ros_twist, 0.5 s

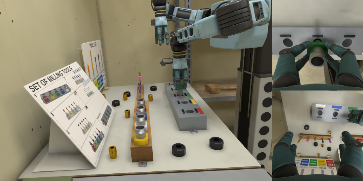R 405 -73 304, 0 0 -100, 0 100 0, 112, tips 19 -66 131, 19 66 131, -19 66 131, -19 -66 131. L 365 142 108, 0 0 -100, -9 -100 0, 30, tips 20 22 130, 19 -24 131, -19 -25 131, -19 24 131. Base. Camera 601 1036 376, -2 -96 -29, -99 5 -9

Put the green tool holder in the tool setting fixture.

right_twist: {linear: {x: 0.000, y: 0.000, z: 0.000}, angular: {x: 0.00, y: 0.00, z: 0.00}}
right_gripper: {position: 0.112}
right_thumb: {thumb_x: 0.000, thumb_y: 0.000, thumb_z: 0.000}
right_index: {index_x: 0.000, index_y: 0.000, index_z: 0.000}
right_middle: {middle_x: 0.000, middle_y: 0.000, middle_z: 0.000}
right_ring: {ring_x: 0.000, ring_y: 0.000, ring_z: 0.000}
left_twist: {linear: {x: 0.001, y: -0.001, z: -0.053}, angular: {x: 0.00, y: 0.00, z: 0.00}}
left_gripper: {position: 0.015}
left_thumb: {thumb_x: 0.000, thumb_y: 0.000, thumb_z: 0.000}
left_index: {index_x: 0.000, index_y: 0.000, index_z: 0.000}
left_middle: {middle_x: 0.000, middle_y: 0.000, middle_z: 0.000}
left_ring: {ring_x: 0.000, ring_y: 0.000, ring_z: 0.000}
cmd_vel: {linear: {x: 0.000, y: 0.000}, angular: {z: 0.000}}
